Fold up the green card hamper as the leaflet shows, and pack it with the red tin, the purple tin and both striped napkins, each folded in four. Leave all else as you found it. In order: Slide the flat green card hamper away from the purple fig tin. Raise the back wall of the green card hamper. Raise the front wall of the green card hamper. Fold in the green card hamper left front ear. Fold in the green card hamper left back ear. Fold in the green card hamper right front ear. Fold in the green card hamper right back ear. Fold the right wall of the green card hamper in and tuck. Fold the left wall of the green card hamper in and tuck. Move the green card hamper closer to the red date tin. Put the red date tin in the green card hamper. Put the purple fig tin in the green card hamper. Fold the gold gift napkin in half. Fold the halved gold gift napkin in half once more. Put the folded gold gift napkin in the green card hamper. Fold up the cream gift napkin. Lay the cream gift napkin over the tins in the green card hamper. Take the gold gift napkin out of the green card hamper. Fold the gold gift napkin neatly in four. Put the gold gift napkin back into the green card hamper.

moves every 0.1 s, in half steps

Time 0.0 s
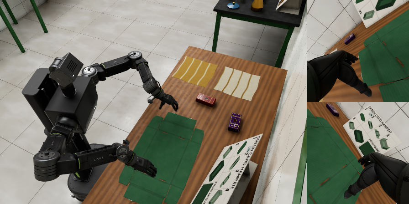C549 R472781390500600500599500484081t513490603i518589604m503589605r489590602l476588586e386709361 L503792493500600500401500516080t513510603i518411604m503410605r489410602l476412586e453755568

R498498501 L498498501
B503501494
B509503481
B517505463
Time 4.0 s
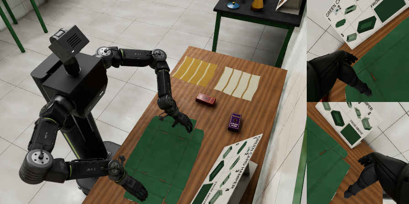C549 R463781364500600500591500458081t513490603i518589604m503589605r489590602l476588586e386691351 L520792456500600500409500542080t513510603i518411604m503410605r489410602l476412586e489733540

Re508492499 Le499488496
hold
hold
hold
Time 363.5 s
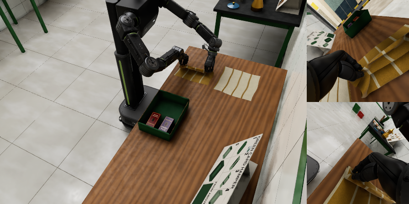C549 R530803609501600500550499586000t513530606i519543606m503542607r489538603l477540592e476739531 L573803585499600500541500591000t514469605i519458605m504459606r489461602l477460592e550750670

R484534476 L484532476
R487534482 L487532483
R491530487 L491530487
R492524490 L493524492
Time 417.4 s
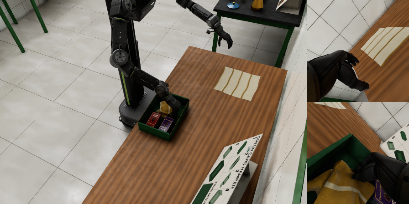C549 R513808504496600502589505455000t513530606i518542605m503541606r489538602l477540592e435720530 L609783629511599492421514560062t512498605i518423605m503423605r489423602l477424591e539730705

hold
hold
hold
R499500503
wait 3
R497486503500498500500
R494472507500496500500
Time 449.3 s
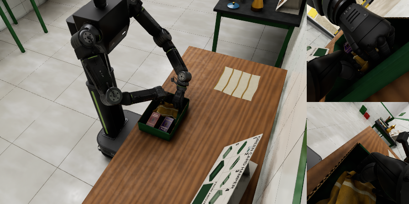C549 R496809522498600497543503590000t511531605i517543605m503544606r489539603l477540592e429733470 L516809513498600497544504590001t514469606i518456606m503455605r489462602l477460592e497732592

hold
hold
hold
R497496499 L497496497t500484495
R496492495t502509497i500498499m500500499r500503500l499504501 L496492495t500490497i500504499m501499500r500495501l499496501
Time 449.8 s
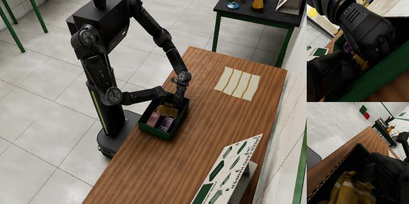C549 R496809522498600497543503590000t511531605i517543605m503544606r489539603l477540592e429734470 L516809513498600497544503590001t514469606i518456606m503455605r489462602l477460592e497732592

R495488493t502499499i500507500m500507499r500510500l498513501 L495488493t499501499i500495500m500493501r499487502l498488501
R495484491t502492499i500513500m500512499r499518501l499516500 L495484493t499508498i500487500m500490500r499485501l499482501e510492498
R496478495t501490500i500513500m500511500r500512500l500511499e501488485 L496478495t499509499i499489499m500491500r500487499l500487500
R497474497i500508500r501508499e502486484 L497472497i500491498l501495499
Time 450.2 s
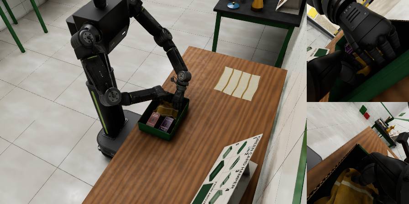C549 R495806521499600497544503590019t512524604i517555605m503555605r489555603l476555592e428733469 L515806512499600497544503590018t513476604i517446606m503445605r489446602l476444593e498731592

R497478499t500497500l501504500 L496478501i500496499r501496499l501497499
Rl501503500 Lt500501500i500499500
R498494501
L498496501
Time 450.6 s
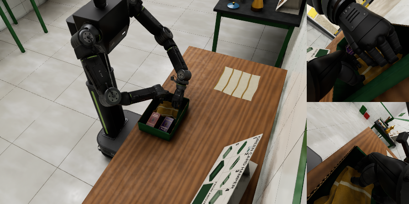C549 R495804521498600497544503590022t513522604i517556605m503557605r490557602l477558592e428731467 L515804512499600497544503590021t513478604i517444605m503443605r490443602l477441592e499731594

hold
hold
R498486501 L498486501
R498470501 L499472503
R498450501 L499452503
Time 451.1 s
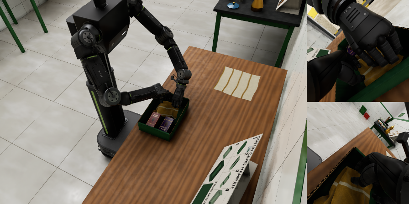C549 R495802521499600497544503590022t513522604i517556605m503557605r490557602l477558592e428731466 L515802512499600497544503590021t513478604i517444605m503443605r490443602l477441592e500730594

R497436499500502500500 L500438504
R496428491500508500500 L505428509500494500500
R491424476500516500500 L514424514498486501500
R487428460502526499500 L528428522498476501500
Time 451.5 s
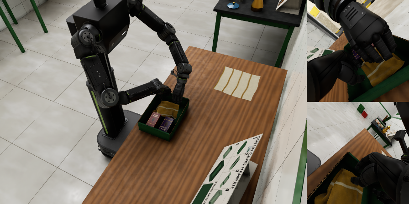C549 R495791519499600497548503588022t513522604i517557605m503557605r490557602l477558592e426728461 L517791513499600496540504591021t513478604i517444605m503443605r490443602l477441592e504727600

R483436444504534499500 L538434526498466501500
R482444436506542498500 L544442530498460501500
R486450435505544496500 L545448532496456501500
R494460440505546496500 L542458531496456501500
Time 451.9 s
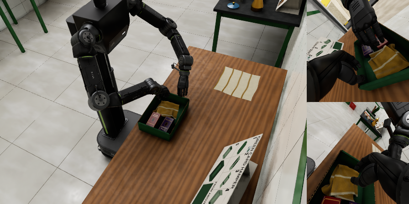C549 R493782509500600499566501575022t513522604i517557605m503557605r490557602l477558592e417724454 L524782517500600495519505598021t513478604i517444605m503443605r490443602l477441592e506724609

R503472447502544495500 L535468529496456500500
R515482456502544493500 L529480525493456498500e498496539
R523490459501544491500 L523488521493456498500
R527492464503544490500 L521494520493456498500
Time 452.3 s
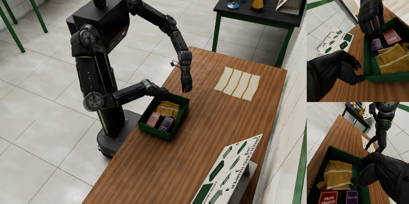C549 R495779502503600500582497557022t513522604i517557605m503557605r490557602l477558592e411723452 L529779521501600492495508600021t513478604i517444605m503443605r490443602l477441592e506724617

R527494464503544490500 L518496519493456498500
R527496464503546490500 L518496519492456497500
R529496463503546490500 L518494519492456497500
R528496466500546489500 L518496519494458496500
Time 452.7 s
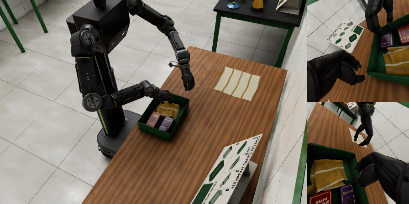C549 R500778496508600501594492534022t513522604i517557605m503557605r490557602l477558592e408726454 L532778524505599489472512595021t513478604i517444605m503443605r490443602l477441592e503726621

R529496465500544489500 L518496519494456496500
R529496465500544489500 L518496519494456496500
R529496465503544490500 L518496519492456497500
R528496466503546490500 L517496517492456497500
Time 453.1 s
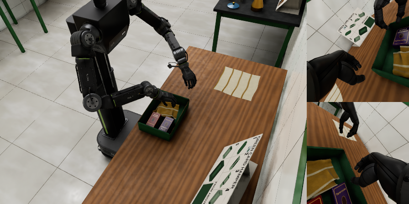C549 R505777490514599499598487511022t513522604i517557605m503557605r490557602l477558592e407730458 L535777527509599487450516585021t513478604i517444605m503443605r490443602l477441592e497731623

R526496467501544491500 L517496517494458496500
R524496467501542491500 L517496517495460498500
R523496472501538491500e509524529 L517496515495464498500
R520496475502534493500 L513496512495468498500
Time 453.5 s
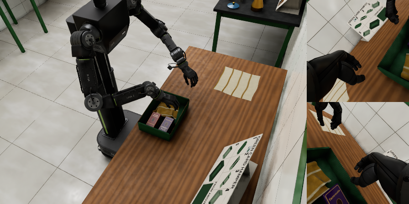C549 R510777485518598497598482488022t513522604i517557605m503557605r490557602l477558592e407735464 L539777529513598487433519572021t513478604i517444605m503443605r490443602l477441592e492735623

R517498478500528494500 L511496511497472497500
R515498483500524496500 L507496508497478497500
R510498488499518496500 L505498509499482498500
hold
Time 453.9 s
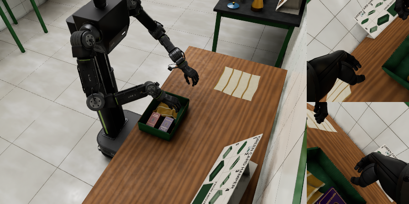C549 R512777482520598495595480476022t513522604i517557605m503557605r490557602l477558592e409737467 L540777530516598487425520563021t513478604i517444605m503443605r490443602l477441592e488738621

R501498497499506498500
hold
hold
hold
hold
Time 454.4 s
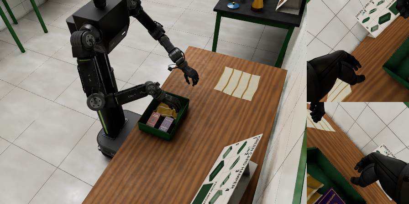C549 R512777481520598495594479474022t513522604i517557605m503557605r490557602l477558592e409738468 L540777530516598487424520562021t513478604i517444605m503443605r490443602l477441592e488739621

B501505500
B503513500
B505522499
L505500507498500501500 B508531499
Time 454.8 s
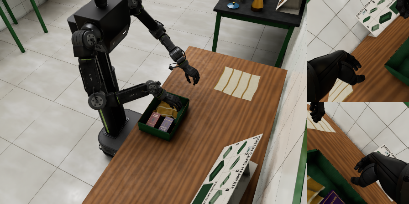C549 R515777484520598495594479474022t513522604i517557605m503557605r490557602l477558592e412738472 L543776533516598488424520562021t513478604i517444605m503443605r490443602l477441592e491739625

B510539499
L502500506 B511547499
B513553499
L497498503 B514558499
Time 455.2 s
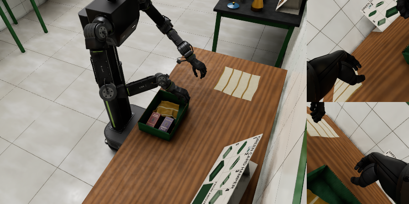C549 R528777500520598495594479474022t513522604i517557605m503557605r490557602l477558592e425738487 L556777548516598487424521562021t513478604i517444605m503443605r490443602l477441592e504739640

B515562499
B516566499
B517568499
B517568499
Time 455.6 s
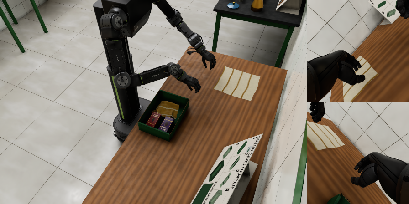C549 R546777521520598494594479474022t513522604i517557605m503557605r490557602l477558592e443738508 L574777569516598487425521562021t513478604i517444605m503443605r490443602l477441592e522739661

B516567499
B515565498
B515561498
B514556499
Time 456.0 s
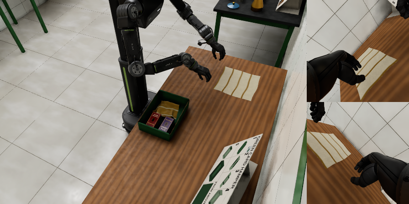C549 R564776542520598494594479473022t513522604i517557605m503557605r490557602l477558592e460738529 L593777591516598486425521563021t513478604i517444605m503443605r490443602l477441592e541739682

B512550499
B510543499
B509536499
B507528500
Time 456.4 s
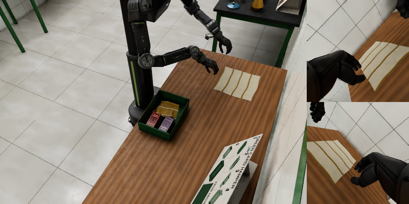C549 R577777557520598494594479473022t513522604i517557605m503557605r490557602l477558592e473738544 L606777605515598486425521563021t513478604i517444605m503443605r490443602l477441592e554739696

B504518500
B502509500
hold
hold
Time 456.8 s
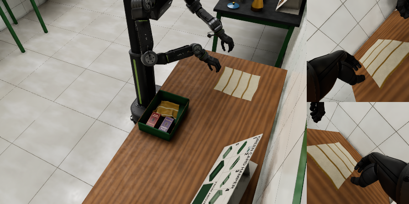C549 R580776561520598494594479473022t513522604i517557605m503557605r490557602l477558592e476738548 L609777609516598486425521563021t513478604i517444605m503443605r490443602l477441592e557739700

hold
hold
hold
R499500503 L499502503
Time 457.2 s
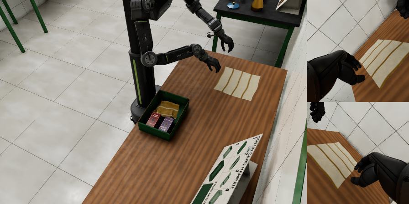C549 R580777560520598494594479473022t513522604i517557605m503557605r490557602l477558592e476738548 L609777609516598487425521563021t513478604i517444605m503443605r490443602l477441592e557739700

R498510501e502512499 L498510501e501512497
R497528499e502530499 L497528499e501530497
R498548501e503548501 L498548501e501546497
R498564501e501558504 L498562501e499556498
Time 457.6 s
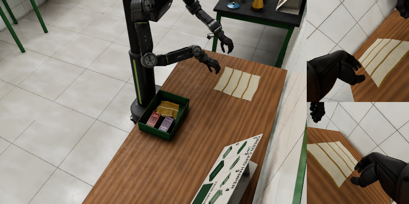C549 R580780560520598494594479473022t513522604i517557605m503557605r490557602l477558592e476741548 L609780609516598487425521563021t513478604i517444605m503443605r490443602l477441592e557742700

R499566503e501560504 L499566503e497560499
R499564503e501560502 L498564501e499560498
R499558503e503558501 L498558501e499560498
R498550501e502556499 L498550501e502556499
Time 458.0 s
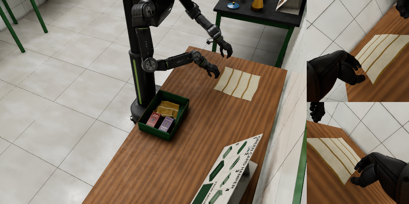C549 R580791560520598494594479473022t513522604i517557605m503557605r490557602l477558592e476751549 L609791609516598487425521563021t513478604i517444605m503443605r490443602l477441592e557752700

R498534501e503546497 L498534501e504546500
hold
hold
hold
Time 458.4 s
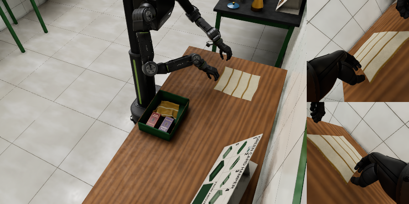C549 R580795560520598494594479473022t513522604i517557605m503557605r490557602l477558592e476757548 L609795609516598487425521563021t513478604i517444605m503443605r490443602l477441592e557757700

hold
R509502495501502502500t500497500i500503500m500503500r500503500l500503500 L507502495501498502500t500503500i500497500m500497500r500497500l500497500
R519506488501504504500t500491500i500509500m500509500r500509500l500509500 L517504489501496504500t500509500i500491500m500492500r500491500l500492500
R535508480502508506500t500489500i500510500m500510500r500510500l500511500 L533508479504492505500t500511500i500489500m500490500r500489500l500490500
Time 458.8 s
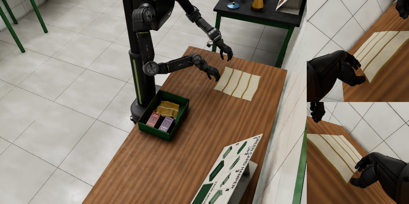C549 R582796559519598494594480472032t513517604i517562605m503562605r490563602l477564592e478757548 L610796608515598487424519562032t513483605i517438606m503438605r490438602l477436592e558757699

R548512475503510507500 L542512471505490507500
R559514469504512509500 L553514465505488509500
R566516466504514511500 L560516460507486508500r500499500
R569516463504516511500 L563516459508484510500
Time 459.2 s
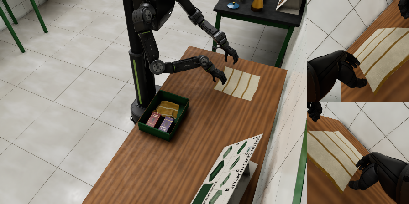C549 R591799554513599496593487465043t513511604i518567605m503567605r490567602l477570592e487756550 L619799602511599492419514557043t513489604i517433605m503433605r489432602l477431592e562757689

R571516462504516511500 L565518458508484510500
R571516462504516511500 L565518458508484510500
R571516462504516509500 L565518458508484510500
R567520463504514509500 L560522460507486508500
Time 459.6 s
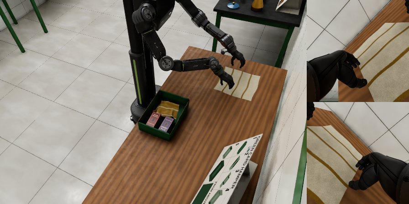C549 R602802548506600498590493457043t513511604i518567605m503567605r490567602l477570592e501753554 L629802595505600497414506551044t513489604i517433605m503433605r489432602l477431592e566752675

R561526468504512509500 L553528465505488509500
R548534475504508509500 L541534473505492507500
R534540483 L529538480504496505500
R522540490500502504500 L519538488
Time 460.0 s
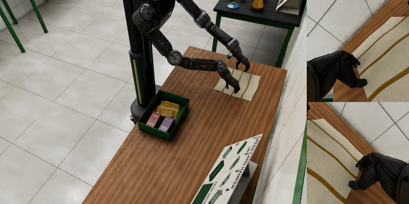C549 R610808544501600500588499453043t513511604i518567605m503567605r490567602l477570592e514747559 L636808591500600500412501547044t513489604i517433605m503433605r489432602l477431592e569745660

R510538494499500503500 L510536494501500502500
R506530498 L504528499
R500522500500500500500 L498520501500500500500
R498514501 L497512503
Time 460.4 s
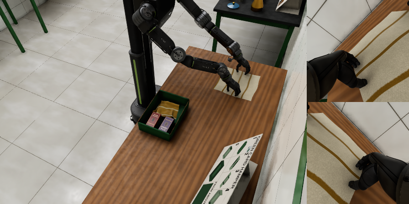C549 R612813543500600500588500453043t513511604i518567605m503567605r490567602l477570592e520744563 L638813590500600500412500547043t513489604i517433605m503433605r489432602l477431592e569741653

hold
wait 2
Lm500499500
Rm501500500
Rt500504500i500497500m501497500r500497500l500498500 Lt500497500i500503500m500502501r500503500l500501500
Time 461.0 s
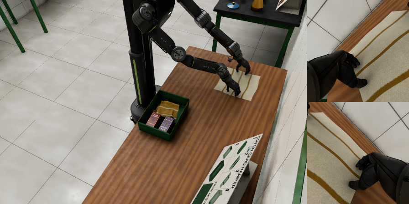C549 R612813543500600500588500453043t513511604i517567605m503567605r490567602l477570592e521743564 L638813590500600500412500547043t512489604i517433605m503433605r489432602l477431592e569740652

Rt500506500i500495500m500495500r500495500l500496500 L495504504500500500500t500495500i500505500m500504500r500505500l500504500
R498502501i500495500l500496500 L495504504499500498500m500505500r500505500
Rt500505500i500495500m500495500r500495500l500496500 Lt500495500i500505500m500505500r500505500l500503500
Rt500504500i500495500m500495500r500495500l500496500 Li500505500m500505500r500505500l500504500
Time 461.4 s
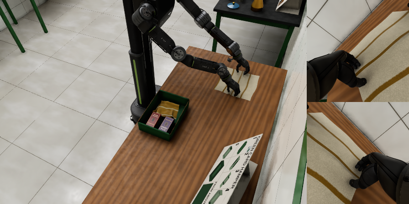C549 R612813543500600500588500453033t512516604i517562605m503561605r490561602l477565592e521743564 L637813590501600500412501547035t512486604i517438605m503439605r490439602l477435592e569740652

Rt500504500i500495500m500495500r500495500l500496500 Lt501495500i500505500m500505500r500505500
Rt500504500i500494500m500495500r500495500l500496500 Li500506500m500505500r500505500l500504500
Rt500504500i500494500m500495500r500495500l500495500 Lt500495500i500506500m500504500r500505500l500504500
R496504501t500505500i500494500m500495500r500495500l500495500 Lt500495500i500506500m500505500r500505500l500504500
